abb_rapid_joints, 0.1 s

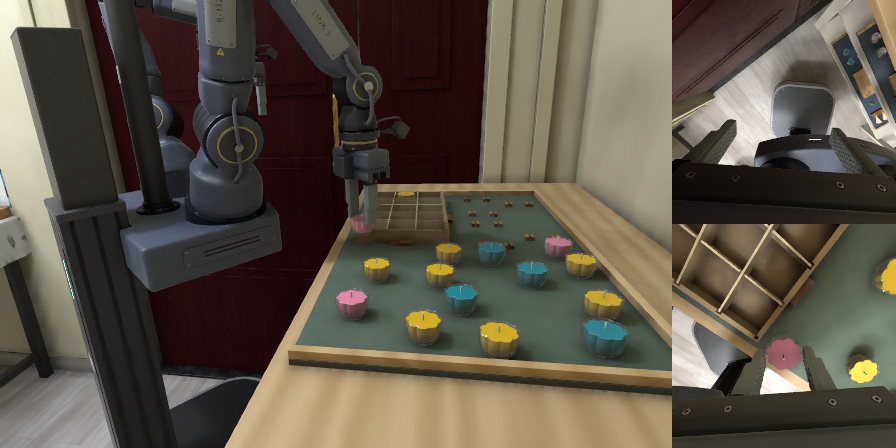R joints 13 -2 -29 136 -28 36 -13, 218 -377 929, 0 0 -100, -13 -99 0, 43. L joints -32 -2 -7 117 -19 75 32, 307 163 1097, 0 0 -100, 0 -100 0, 110. Torso joints 536. Base. Camera -286 -938 1166, 59 74 -32, 77 -63 -5
T_ROB_R: MoveAbsJ [12.7,-2.4,-28.8,136.1,-28.2,35.6,-12.7], vmax, fine, tool0;
T_ROB_R: g_MoveTo 43.1;
T_ROB_L: MoveAbsJ [-32.3,-1.7,-6.9,116.8,-19.0,74.7,32.0], vmax, fine, tool0;
T_ROB_L: g_MoveTo 110.0;
Set_torso [536.3];
Set_base [0.0,0.0,0.0];

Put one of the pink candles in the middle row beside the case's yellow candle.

T_ROB_R: MoveAbsJ [6.7,3.8,-22.3,130.6,-26.0,38.8,-2.8], vmax, fine, tool0;
T_ROB_R: g_MoveTo 33.1;
Set_base [0.0,0.1,0.0];
